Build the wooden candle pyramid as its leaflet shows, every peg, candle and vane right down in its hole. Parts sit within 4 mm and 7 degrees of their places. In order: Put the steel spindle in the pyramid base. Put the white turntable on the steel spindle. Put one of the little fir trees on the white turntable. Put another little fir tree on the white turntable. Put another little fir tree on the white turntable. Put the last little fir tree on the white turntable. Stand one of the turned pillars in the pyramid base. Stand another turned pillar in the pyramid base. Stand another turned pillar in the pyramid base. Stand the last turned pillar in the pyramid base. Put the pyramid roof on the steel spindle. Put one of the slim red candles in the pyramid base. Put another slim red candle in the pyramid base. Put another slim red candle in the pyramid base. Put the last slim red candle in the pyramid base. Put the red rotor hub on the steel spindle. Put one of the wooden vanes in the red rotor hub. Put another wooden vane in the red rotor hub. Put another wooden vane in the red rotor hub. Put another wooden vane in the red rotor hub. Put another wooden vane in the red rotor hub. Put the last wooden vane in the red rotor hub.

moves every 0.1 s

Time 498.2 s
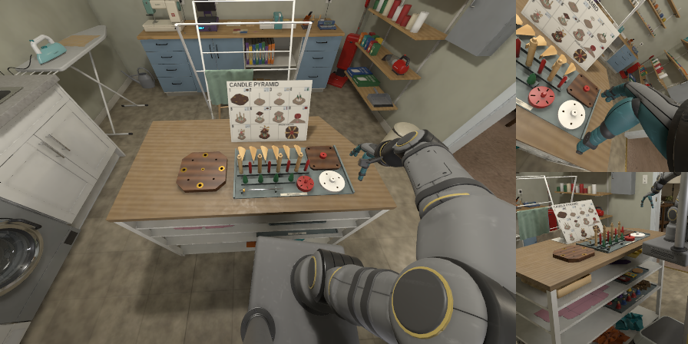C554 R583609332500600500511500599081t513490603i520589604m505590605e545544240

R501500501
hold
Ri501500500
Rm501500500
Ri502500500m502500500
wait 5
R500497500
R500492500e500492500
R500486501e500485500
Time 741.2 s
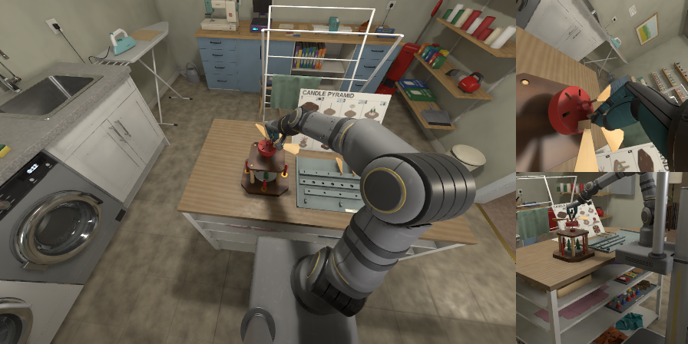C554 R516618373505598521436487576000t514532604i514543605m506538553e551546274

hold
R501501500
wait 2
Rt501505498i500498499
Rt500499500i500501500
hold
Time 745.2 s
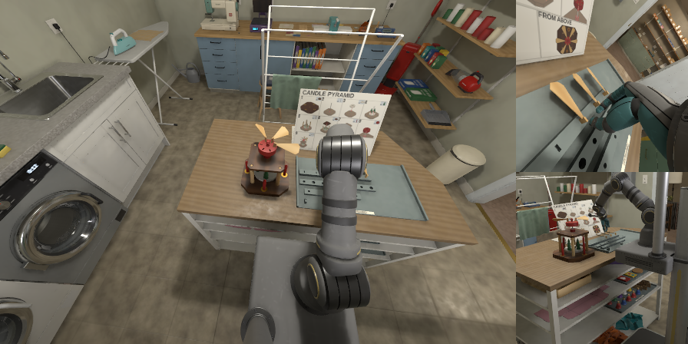C554 R602656364501600496600499499004t513527605i513552605m506536562e544566304

R504516496501517501500
R500508499
hold
hold
hold
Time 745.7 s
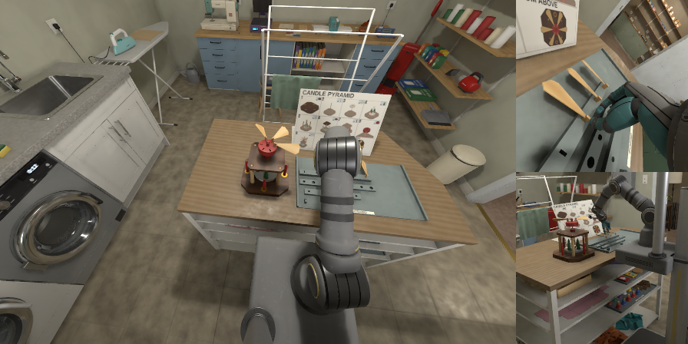C554 R602659364500600497599500488004t513527605i513552605m506536562e545570307

R500506500
R500513501500499500500
R500517501e503507504
R500515500
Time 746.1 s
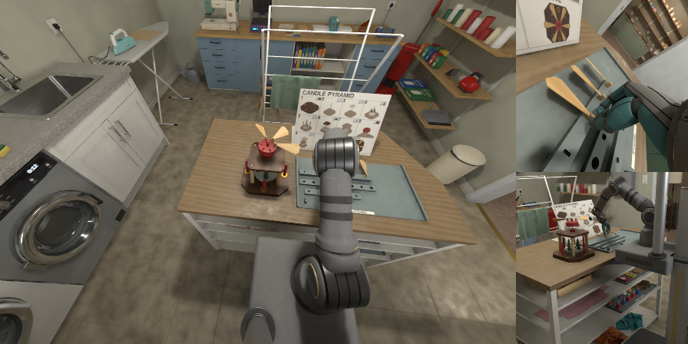C554 R602663364500600497599500489004t513527605i513552605m506536562e545572308

R500509499
hold
hold
R501500500
hold
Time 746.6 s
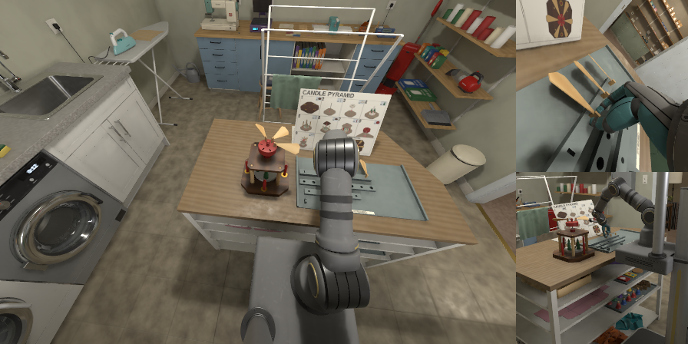C554 R602665364500600497599500489004t513527605i513552605m506536562e546573309

Rt499506500i500495500
hold
Rt500506500i501494500
Rt500506500i501494500
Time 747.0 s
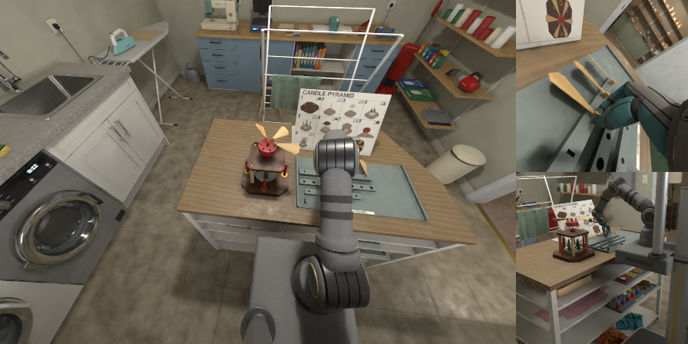C554 R602665364500600497599500489000t512532605i513547606m506536562e546573309

R500495500t500502499i500497499
R500488500t501506497i501494497m500500499
R496475504501496500500t501509496i501492496m500500497
R488462509501488500500
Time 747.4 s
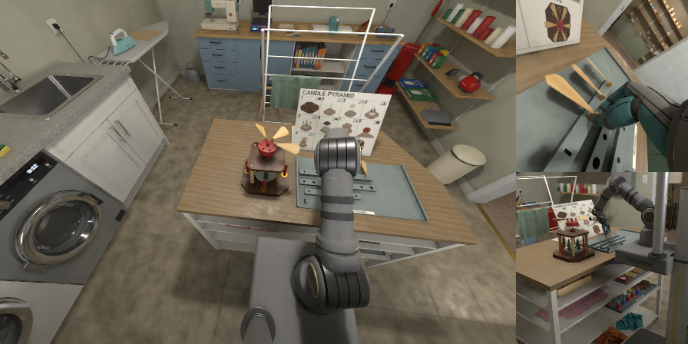C554 R602661364500600497600500491000t512533604i514546605m506536561e545571307

R478451515500478500500m500500497
R469447519500471500500m500500497
R465446523500466500500
R463446524501465500500
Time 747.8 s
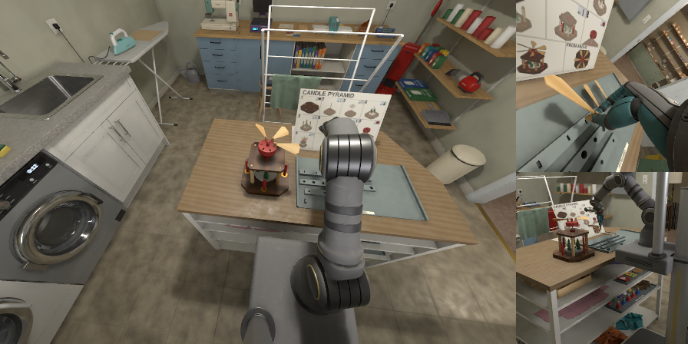C554 R593644370500600498598500519000t512534604i514546605m506537557e543559297

R464446524501465500500m500500497
R464446524501465501500
R465448522501465501500
R465452520501465501500m500501498
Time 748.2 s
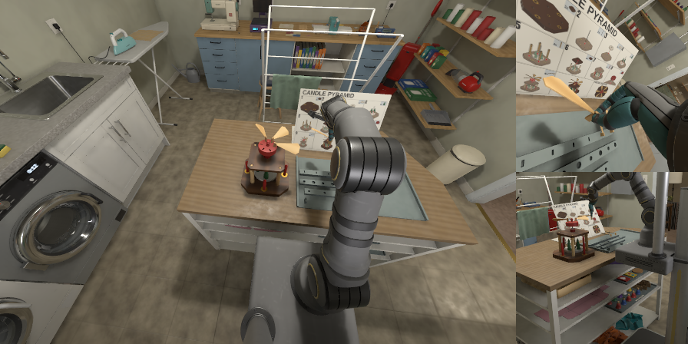C554 R577621380501600500575499566000t512534604i514545605m506537554e545552287

R465459515501465500500
R465465510501465501500
R466471505501465501500
R467476501500464501500
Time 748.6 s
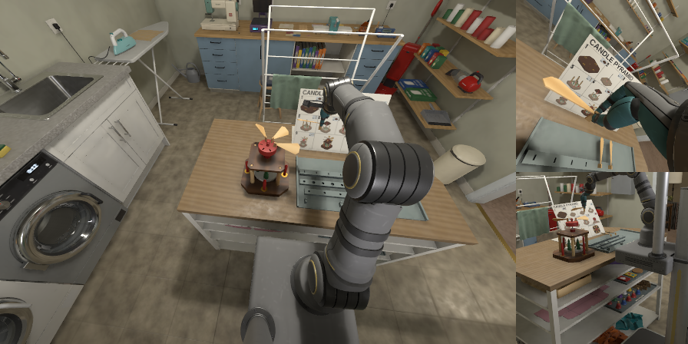C554 R564607385501600501538499592000t512534604i514545605m506538553e547549282

R467482498500464501500
R467486495500464501500
R467490492500465502500
R467494489500465502500
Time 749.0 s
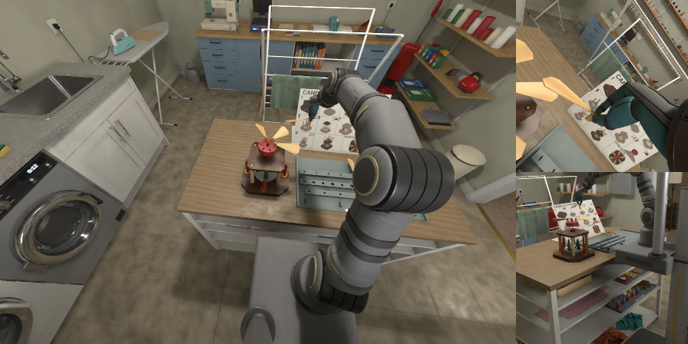C554 R551601383500600502492498600000t512534604i514545605m506538553e550548279

R467498487500465502500
R468501484500464502500
R468503483500464502500
R468504482499464502500
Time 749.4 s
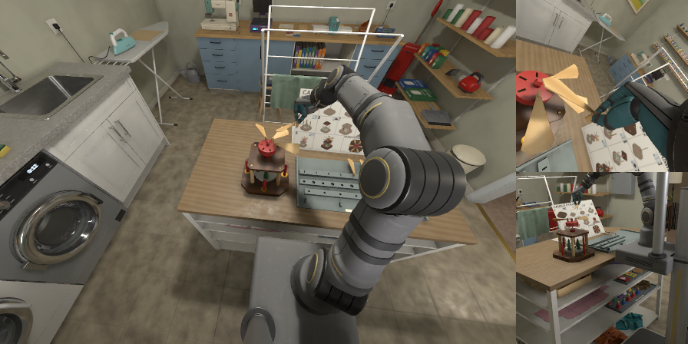C554 R538601378498600502448497586000t512534604i514545605m506538553e552548278

R468505482499464501500
R468504481499465501500
R468505481499465502500
R468504481499465502500
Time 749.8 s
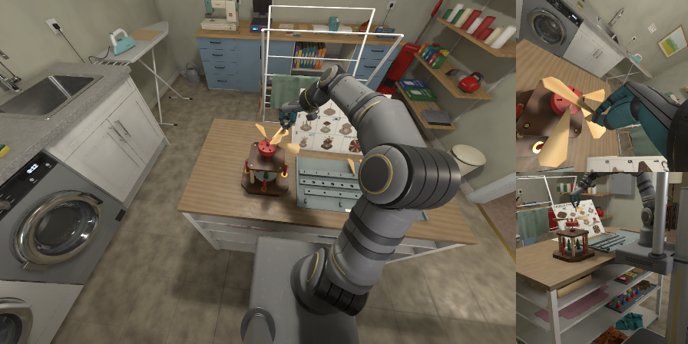C554 R525602370497600500415497553000t512534604i514545605m506538553e554549281

R472506483500464502500
R478510486500464501500
R485514489499465501500
R490517491499465501500
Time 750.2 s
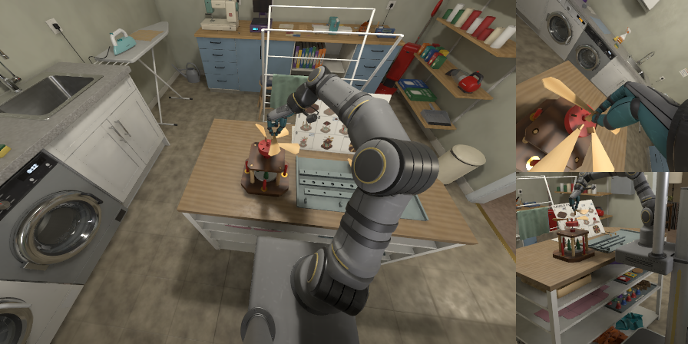C554 R516605365496600498400496509000t512534604i514545605m506538553e555554289

R494516492499468501500
R496513494499475501500
R498509496499484500500
R499504498500492500500
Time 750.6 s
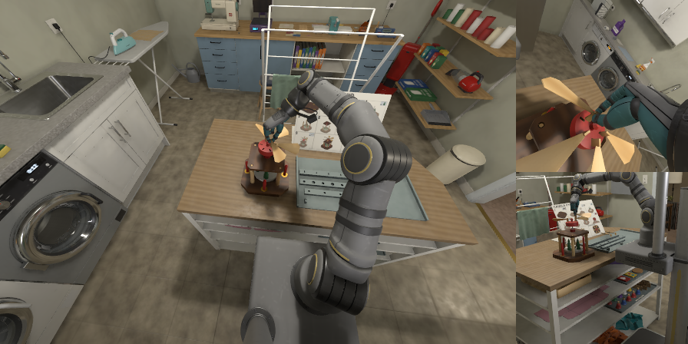C554 R514611362496600496403495475000t512534604i514545605m506538553e555560297

hold
Rt502508498i501493498
hold
R501500500499501500500
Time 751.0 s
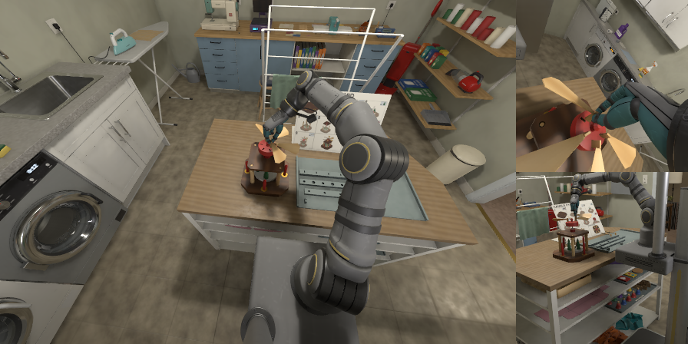C554 R514611362496600496404495472000t512534604i514546605m506538553e555561298

R501502500498503500500
R502503501496505501500
R502504501495507501500
R502504500494507501500
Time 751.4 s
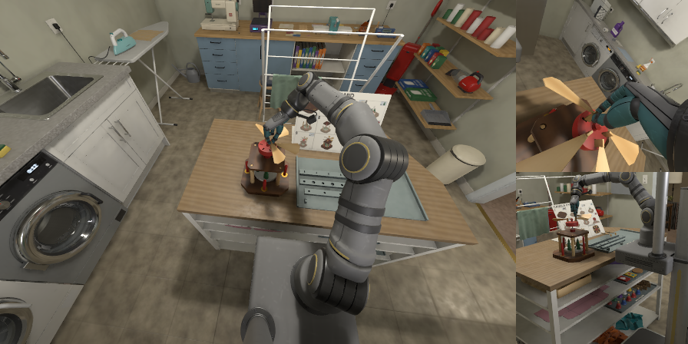C554 R514612362495600492403493478000t512534604i514546605m506538553e556561298

R500506499496505501500
R499507499
R499507499
R500505500
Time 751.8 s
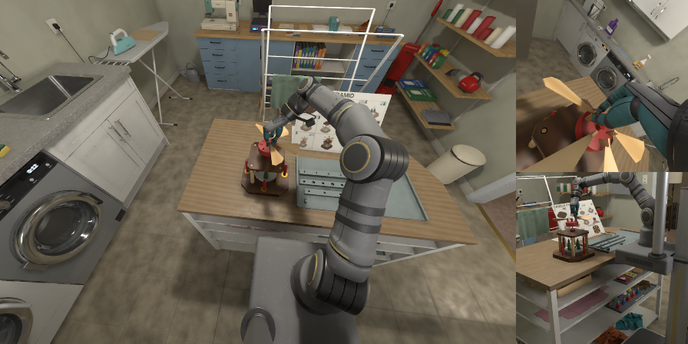C554 R514615361494599489402492482000t512534604i514546605m506538553e556562298

R500503500
hold
hold
hold
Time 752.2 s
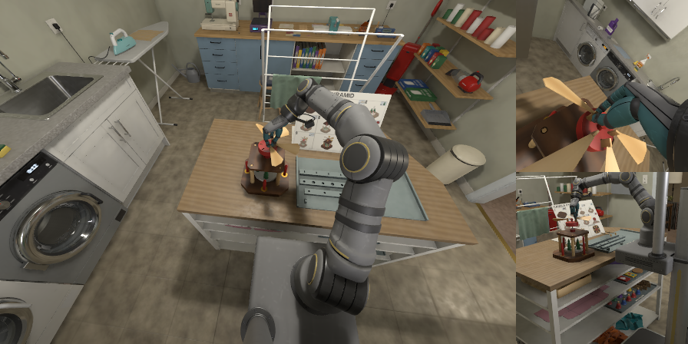C554 R514615362494599489402492482000t512534604i514546605m506538553e556562298

hold
hold
hold
hold
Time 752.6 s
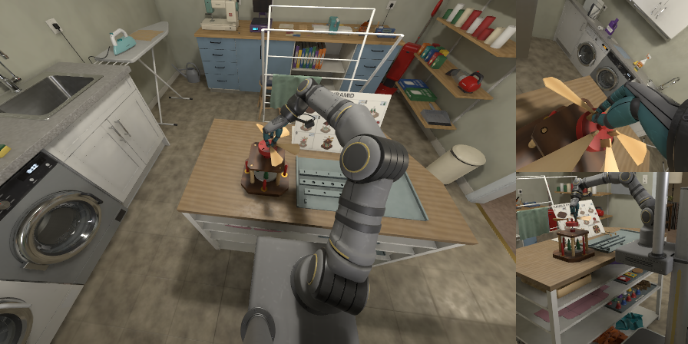C554 R514615362494599489402492482000t512534604i514546605m506538553e556562298

R501502500
R501505500
R501507500
R501507500
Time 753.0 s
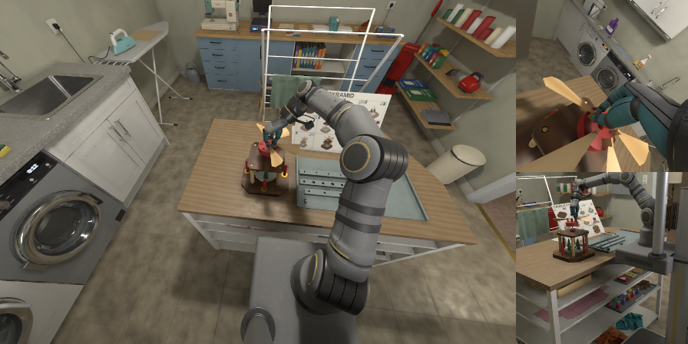C554 R514617362494599489402492482000t512534604i514546605m506538553e556562299

hold
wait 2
Rt501504499i501496499
Rt501500500i500499500
Rt500499500i500501500
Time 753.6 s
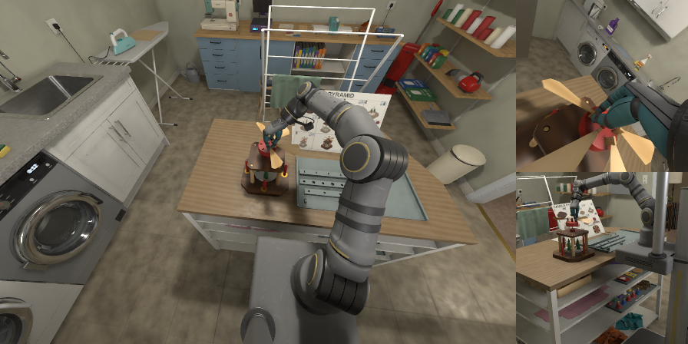C554 R514618362494599489402492482000t513534605i514547606m506538553e556562299

Rt500498500i500501500
R501500500t500498500i500502500
Rt500497500i500503500
Rt500495500i499505500m500499503
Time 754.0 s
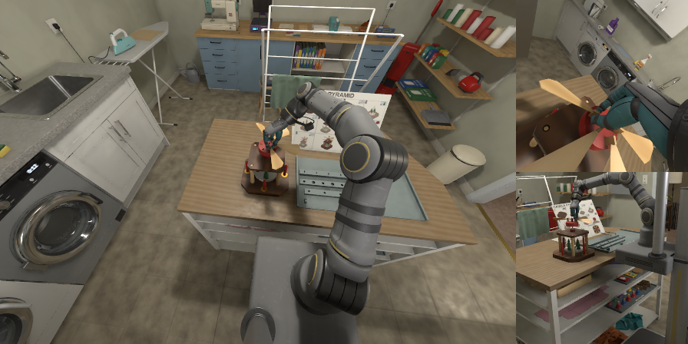C554 R514618361494599489402492482000t513531605i514549606m506538553e556562299

Ri499503500m500498504
Rm500500504
Rm500500503
hold
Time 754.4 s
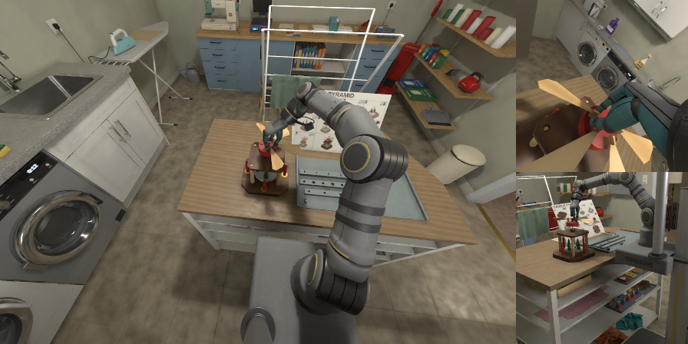C554 R514618361494599489402492482004t513527605i513552606m506537558e556562299

Rm499500502
R501495501
R501487502m500500502
R507481506500505500500m500500502
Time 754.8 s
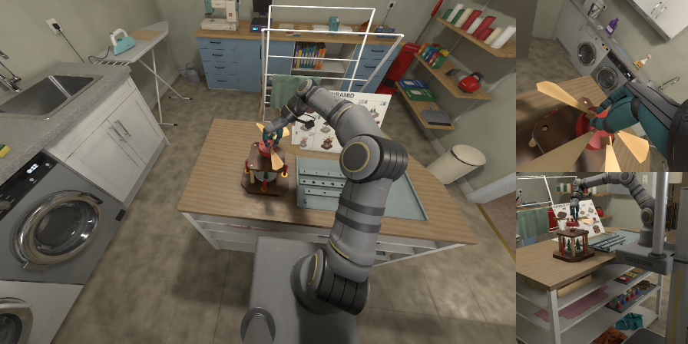C554 R514615362494599489402492483004t513527605i513552606m505536560e556562299

R518480511498514501500m500500502
R530486514497524501500m500500502
R538496516496531502500m500500502
R542504516496535502500
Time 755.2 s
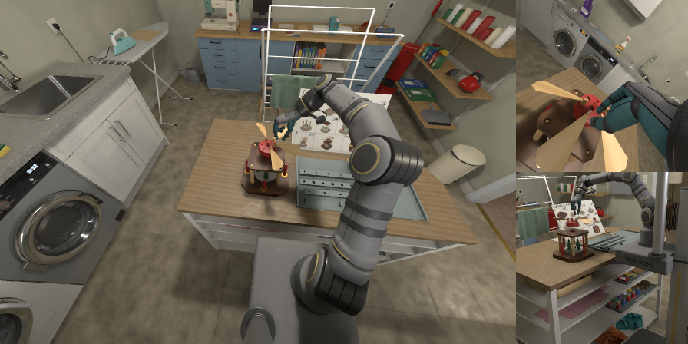C554 R523611367489599488401491509004t513527605i513552606m505536562e559560295

R544508516496536502500
R544509515496536501500
R544509515496536501500
R544509514496536502500
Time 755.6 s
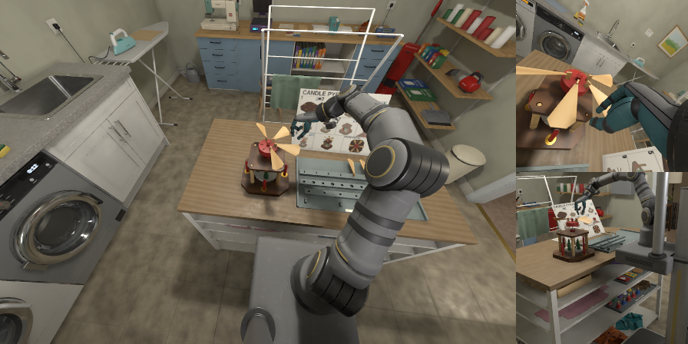C554 R539614373482598489417490554004t513527605i513552606m505536562e563557290

R545509512496536502500
R546510509496536502500
R547510507496536502500
R548511503497536503500
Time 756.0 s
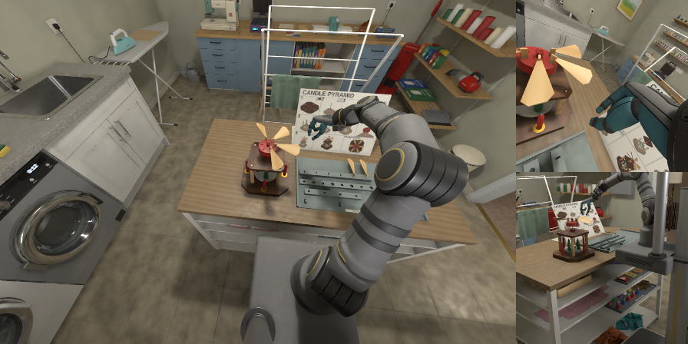C554 R556618377474596494451492587004t513527605i513552606m505536562e565555286

R550512500497537503500
R551513495498537503500
R552513491498536503500
R554514486499536503500
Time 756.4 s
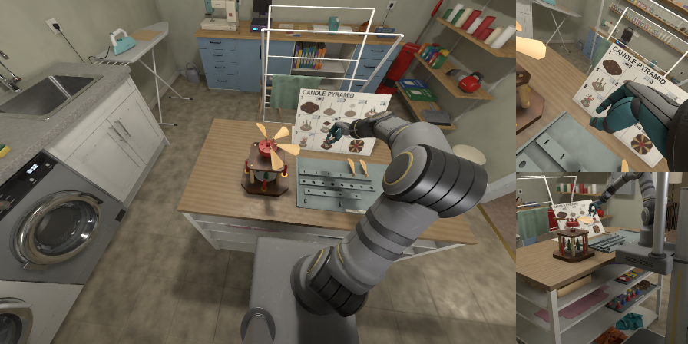C554 R578624375469595506504495600004t513527605i513552606m505536562e565552281

R557516481499536503500
R558517478500536503500
R557518476500536504500
R551520477501536504500
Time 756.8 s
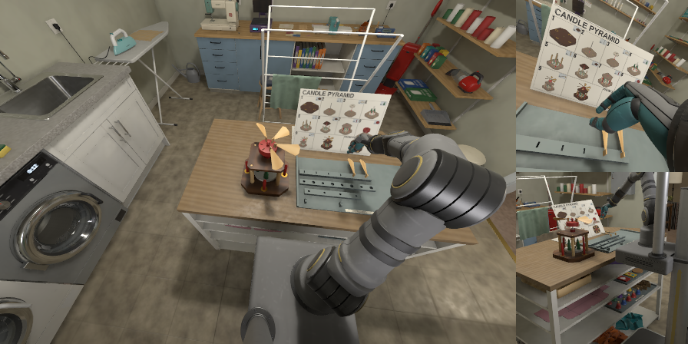C554 R600630368470593521550496587004t513527605i513552606m505536562e565550277

R544523480501536503500
R534526485501536503500
R527528489502536503500
R519530493503536502500
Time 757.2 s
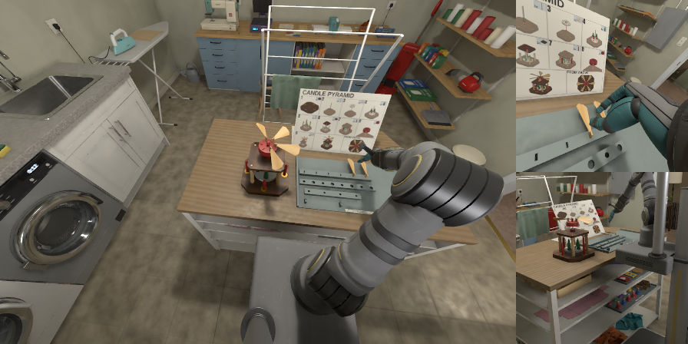C554 R612638363478591534581498559004t513527605i513552606m505536562e566551278

R513533495503536502500
R506535498503536502500
R502536501503536502500e496516531
R500533502503533501500
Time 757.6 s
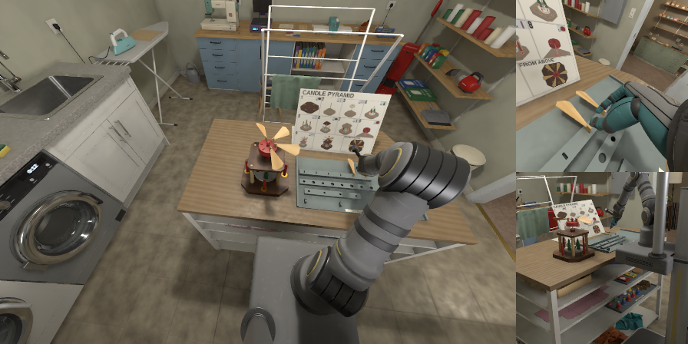C554 R616651361494589545599499515004t513527605i513552606m505536563e566555286

R499527502502527501500
R499518501501518500500
hold
hold
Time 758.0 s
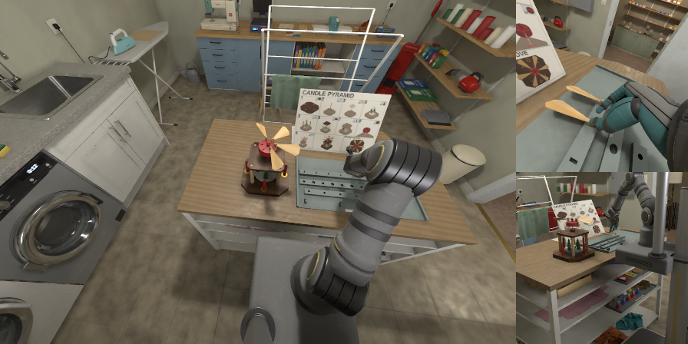C554 R617659361506588547599500488004t513527605i513552606m505536563e566560293

R499500501500500500500
hold
R500501501
R500506501
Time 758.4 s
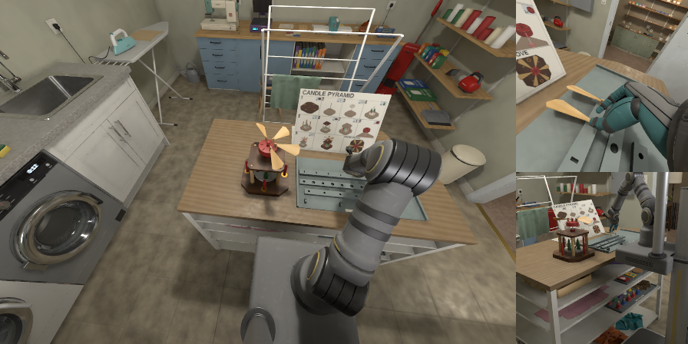C554 R616659362505588547599500489004t513527605i513552606m505536563e566561293

R500512502501500500500
R500516502
R500516501
R500510500
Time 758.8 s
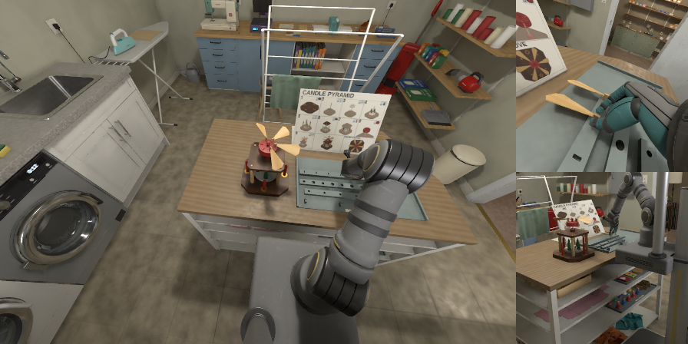C554 R616665362505588547599500488004t513527605i513552606m505536563e567564296

hold
hold
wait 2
Rt500504500i501496500
Rt500506500i501493500
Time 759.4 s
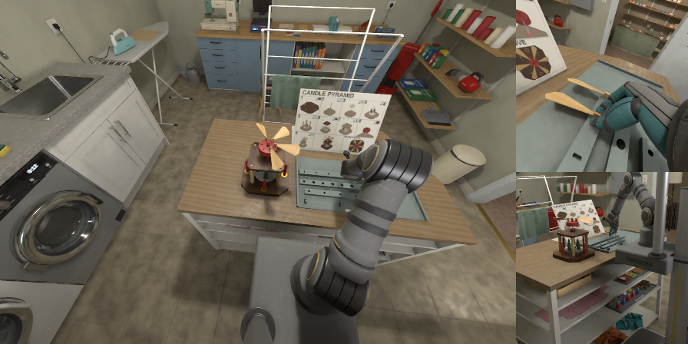C554 R616665362505588548599500489004t513527605i513551606m505536563e567564296

hold
Rt500506500i501493499
R500499500i500497499
R500492501t500505498i501494498m500500499
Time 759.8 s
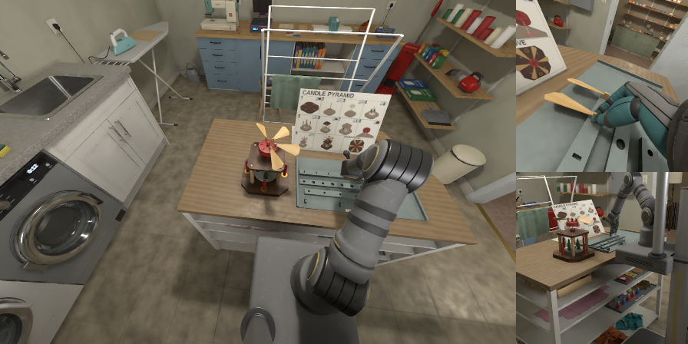C554 R616665362506588548599500488000t513532605i514546606m505536563e567564296

R499482501500499500500t501508497i502491497m500500497
R491467503500492500500t501506497i501495498
R481457506500484500500t501506498i500498499m500500497
R470456510501475500500t501506498m500500497
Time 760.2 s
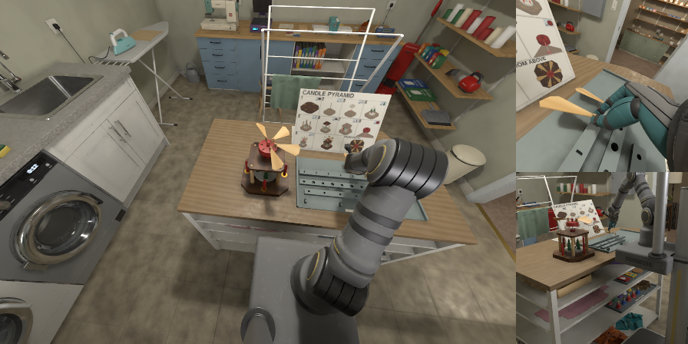C554 R612652364499588548600500502000t512530605i514542605m505537559e564558290

R463460513501468500500t501508497i500498499
R459464515501464501500t501509497i500497499m500500498
R458464515501463501500t502510497m500500498
R458464515501463501500i501496498
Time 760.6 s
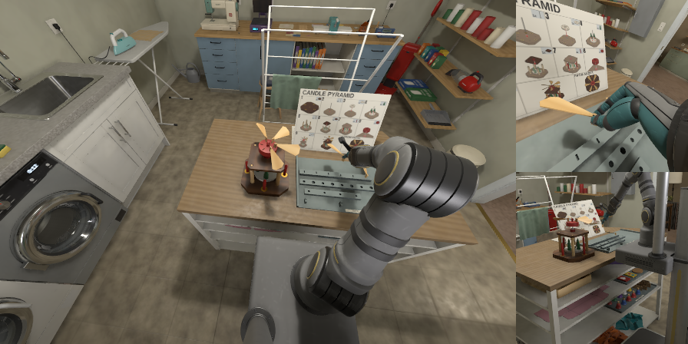C554 R595638369478587544589500546000t512531605i514543605m505537556e559550280

R457464515501463501500t502511497i501495498m500500498e489492486
R457464516501463501500t502510497m500500498e490495492
R456463518501463501500
R457464517501463500500m500501498
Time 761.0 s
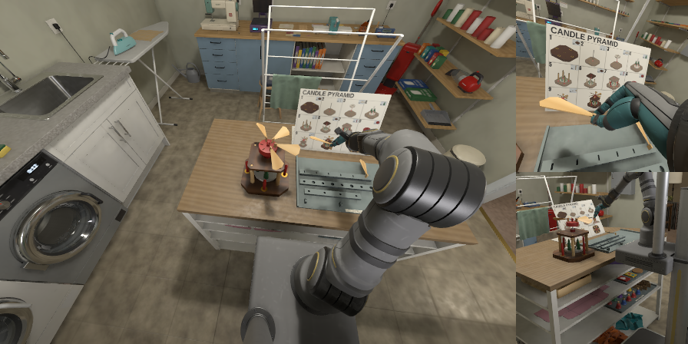C554 R578625375460587529558499582000t513531605i514543605m505537554e556548276

R455464516501463501500
R452466513501463501500
R448468509501463501500
R442472504501464501500
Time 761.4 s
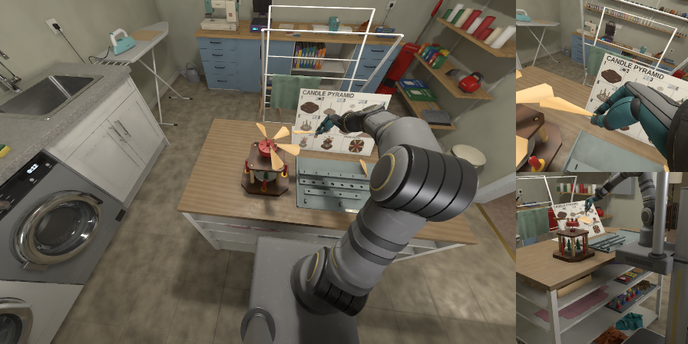C554 R562613378451587511519498598000t513531605i514543605m505538553e556548278

R436476499500464501500
R433482492500467502500
R432487487500469502500
R431491482500472502500
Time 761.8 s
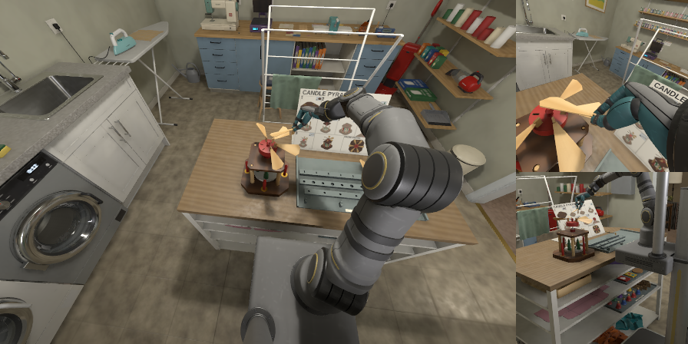C554 R533605374450586487471497596000t513531605i514543605m505538553e554549280

R432495480500473501500
R439503479500473501500
R449511479500473501500
R466517484500477501500
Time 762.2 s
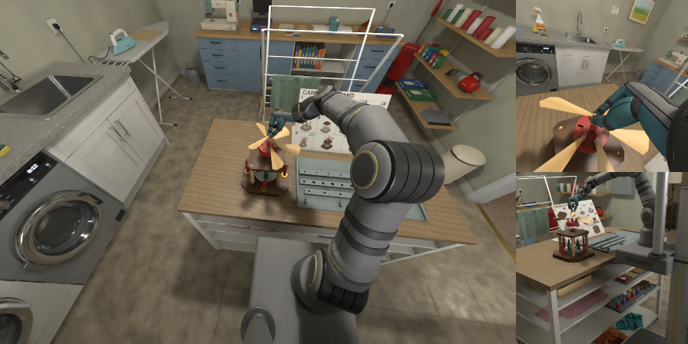C554 R511607365457586471440497580000t513531605i514543605m505538553e551550283

R480517489500482501500i500496499
R492511494500490501500t502507498i500498499m500500501
Rt502506498i500499499m500500502
Rt502507498m500499503
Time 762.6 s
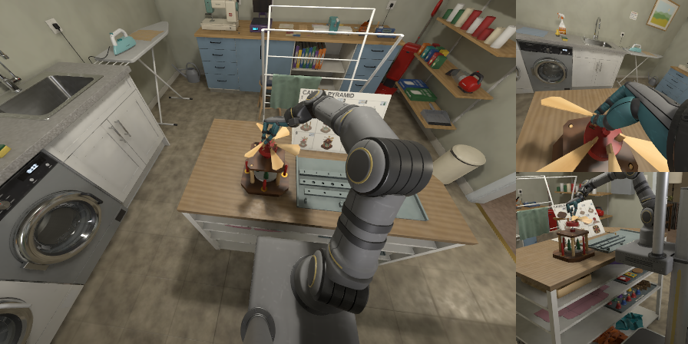C554 R508611363461585466430496572000t513531605i514543605m505538554e551552287

hold
Rm500500502
R501501500499501501500
R502502500497502502500
R503504500496503503500
